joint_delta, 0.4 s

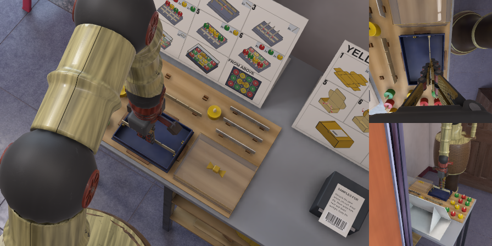R joints 6 28 48 97 0 7 -76, 458 -46 65, 0 0 -100, -94 34 0, 1. Torso joints 410. Camera 2 -177 1347, 37 3 -93, 20 -98 5

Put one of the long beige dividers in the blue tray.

R501508502494500496499499
